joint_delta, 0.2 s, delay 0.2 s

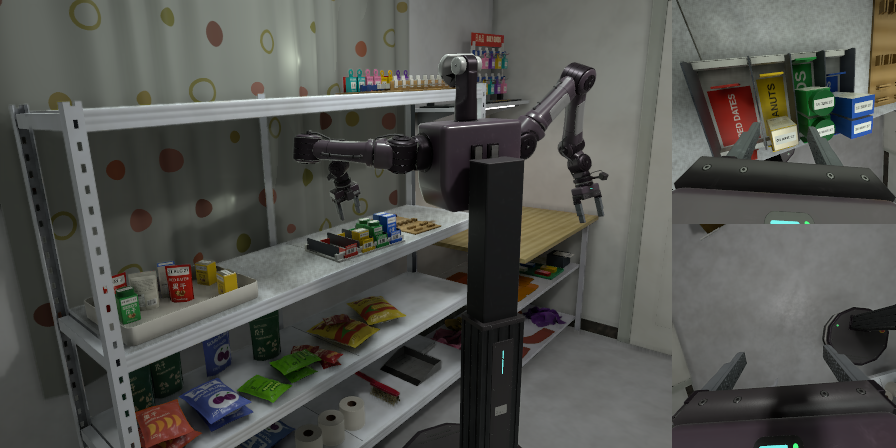R joints 9 137 -75 119 -38 15 78, 72 -591 126, -29 -9 -95, -20 98 -4, 110. L joints 100 59 -105 104 -67 7 143, 508 229 154, 15 -24 -96, 10 -96 25, 67. Torso joints 934. Base. Camera -1324 960 633, 91 -33 -26, -35 -93 -5

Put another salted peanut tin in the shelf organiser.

R500501502500499501501500 L525679489611466425285500 B500500500
